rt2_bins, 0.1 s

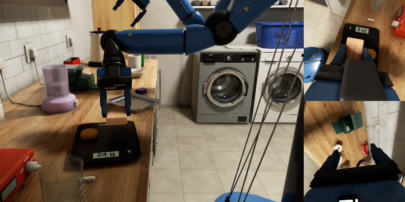R 668 -235 319, 67 -2 -74, 74 -9 67, 94. L 624 322 84, -12 65 -75, 99 17 0, 53. Camera 504 965 338, 4 -94 -33, -100 -4 -1

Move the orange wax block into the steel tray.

0 128 128 128 128 128 128 0 128 112 128 124 128 115 137
